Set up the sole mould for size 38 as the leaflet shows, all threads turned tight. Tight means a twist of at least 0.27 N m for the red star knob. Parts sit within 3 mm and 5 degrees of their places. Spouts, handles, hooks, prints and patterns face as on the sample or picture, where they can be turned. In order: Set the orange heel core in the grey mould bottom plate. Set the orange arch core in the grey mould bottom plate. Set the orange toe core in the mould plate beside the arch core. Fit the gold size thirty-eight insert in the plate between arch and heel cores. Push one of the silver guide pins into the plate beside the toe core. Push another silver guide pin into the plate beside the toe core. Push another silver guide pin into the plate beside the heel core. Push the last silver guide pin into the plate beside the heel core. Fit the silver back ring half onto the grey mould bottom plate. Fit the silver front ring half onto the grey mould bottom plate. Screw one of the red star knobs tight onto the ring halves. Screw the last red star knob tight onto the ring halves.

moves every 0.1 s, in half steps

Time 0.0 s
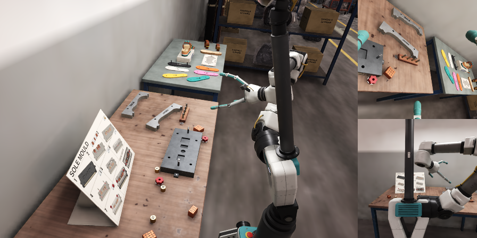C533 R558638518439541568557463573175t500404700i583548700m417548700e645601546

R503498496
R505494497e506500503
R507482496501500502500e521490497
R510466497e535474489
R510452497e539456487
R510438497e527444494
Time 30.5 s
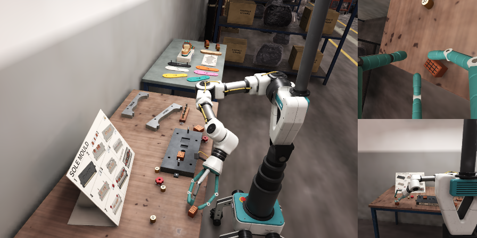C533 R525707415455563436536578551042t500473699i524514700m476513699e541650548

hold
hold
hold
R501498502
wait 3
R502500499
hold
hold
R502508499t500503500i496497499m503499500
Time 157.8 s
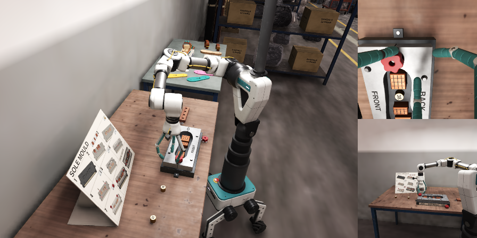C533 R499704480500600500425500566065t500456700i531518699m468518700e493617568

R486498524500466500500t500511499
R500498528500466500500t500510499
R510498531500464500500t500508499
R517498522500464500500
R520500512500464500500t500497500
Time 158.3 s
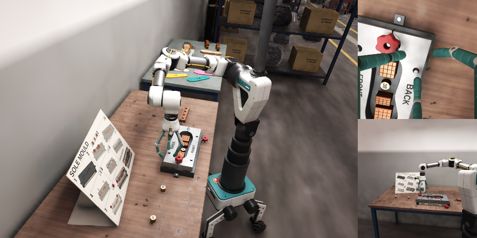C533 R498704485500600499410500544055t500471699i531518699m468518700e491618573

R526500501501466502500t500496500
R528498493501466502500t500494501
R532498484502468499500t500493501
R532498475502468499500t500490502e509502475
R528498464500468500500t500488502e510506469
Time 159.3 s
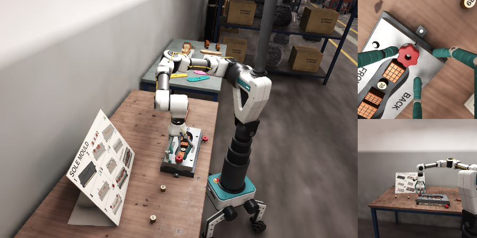C533 R505704479500600500400500508064t500457700i531518699m468518700e494619566

Rt500504499
Rt500506499
Rt500507499
R501498497t500507499
R499498487501490502500t500508499
R497498474501480502500t500509499
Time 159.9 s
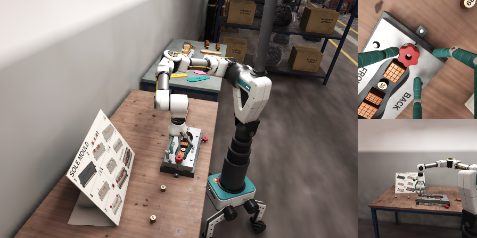C533 R505704478500600500400500508063t500458700i531518699m468518700e494619566

R491498464500470500500t500510499
R486498462500468500500t500510499
R479500466500468500500t500511499
R473500472501468502500t500512499
R470500483501468502500t500512499
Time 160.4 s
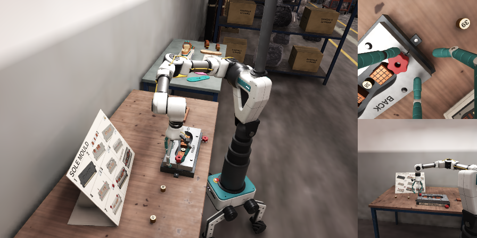C533 R503704471501600500401501486062t500461700i531518699m468518700e496621560

R468498493499466503500t500512498
R472498504498466501500
R479498512500464500500t500503499
R486498517500466500500t500498500
R494498517500466500500t500495501
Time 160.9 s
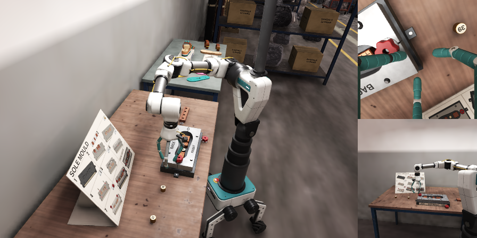C533 R497704471500600500407500462054t500472698i531518699m468518700e495623561

R504498519500466500500t500493501
R513498518500466500500t500493501
R523500517500466500500t500491501
R533500514500468500500t500490502
R541500504500466500500t500489502
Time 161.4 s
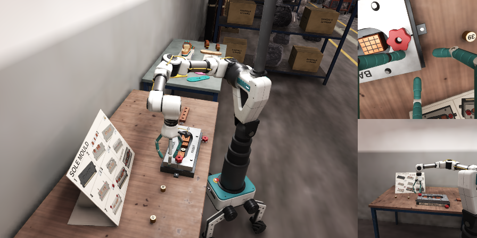C533 R498704475500600500419500441057t500468699i531518699m468518700e494623564

R545500495500468500500t500490502
R547498485500468500500t500492501
R547498478500468500500t500495500
R541498470500468500500t500499500
R533498465500468500500t500503500
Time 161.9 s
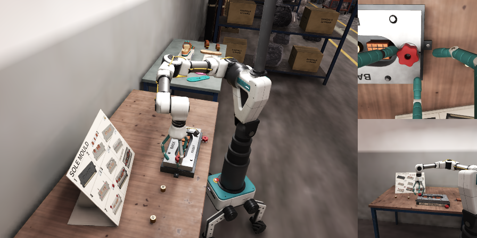C533 R506704473500600500436500423065t500456700i531518699m468518700e495623561

R523500464500468500500t500505500
R517498465500470500500t500507499
R512488477500478500500t500508499
R509476492t500510499
R502466508t500510499e499476510
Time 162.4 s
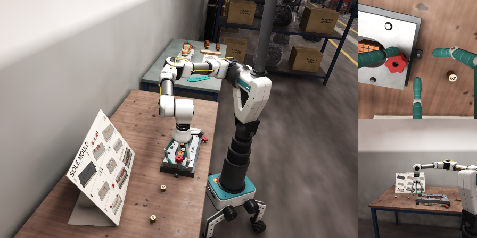C533 R510703468500600500452500413063t500459700i531518699m468518700e498623556

R497462520t500509499
R496476541t500507499
R500490557t500500499
R503500551t500497500
Rt500496501
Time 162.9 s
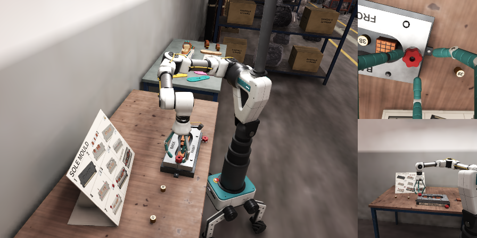C533 R510699476500600499452500412058t500466699i531518699m468518700e494619564

hold
hold
hold
R502508499t500506500i496497500m504497500
R502516499500502500500
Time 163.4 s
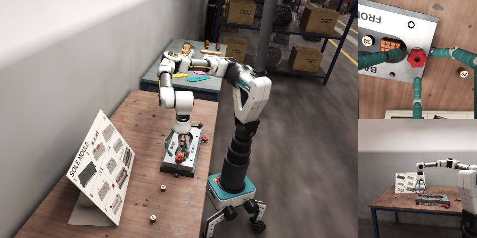C533 R510699477500600500452500412060t500464700i531518699m469518700e494619565

R502526499t500506500i496498500m504498500
R503528498500504500500t500506500i496498500m505498500
R503522498t500506500i496498500m505498500
R502512499t500506500i496498500m504497500
R502504499t500506500i496498500m504497500
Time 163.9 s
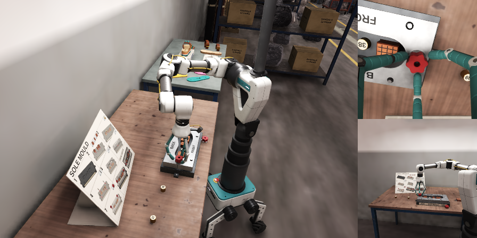C533 R510704477500600500450500413041t500475700i524514699m476514700e494622564

R502502499501508502500t500506500i496498500m504497500
R502500499501546502500t500500499i496498500m505498500
R502500499500590500500i496497500m505498500
R503500498500622500500t500506498i496497499m504497499
R503498498500636500500t500517496i487493496m512489495e503486498
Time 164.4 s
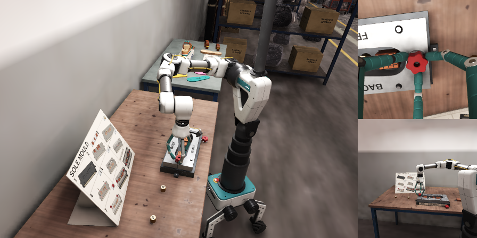C533 R510705477500600500420500440033t500477699i520511700m482513700e494621564

R503498498500640500500t500522494i481490493m518485492
R503498498500640500500t500520494i482489493m518484492
R502498499498640501500i483488493
R502498499498640501500t500521493i481486492m521482490e504480500
R502498499500642500500i480486492m522481490
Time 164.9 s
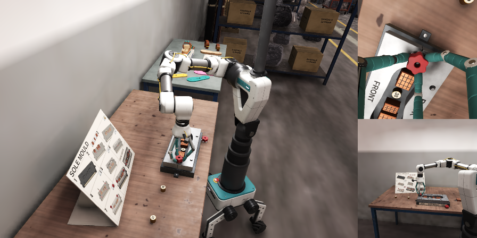C533 R510705477500600500407500537030t500479699i518511699m482512699e495618564

R502498499500642500500t500522493i479486491
R502498499500642500500t500523492i478485490m523479489
R501498497500642500500t500524492i477484490e508478493
R503498498500642500500m524478488
R502496499500642500500i477483490
